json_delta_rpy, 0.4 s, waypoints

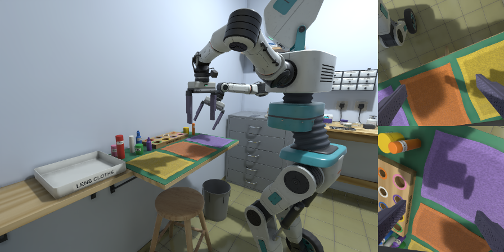R 498 192 110, 15 46 -87, -87 -36 -34, 128. L 275 421 194, 0 0 -100, 0 100 0, 128. Base. Camera -319 969 336, 76 -61 -21, -62 -78 -1

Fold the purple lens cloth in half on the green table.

{"right": {"position": {"x": -11.2, "y": -85.9, "z": 41.7}, "rotation": {"roll": -24.2, "pitch": 10.8, "yaw": -13.8}}, "left": {"position": {"x": 0.0, "y": 0.0, "z": -0.2}}}
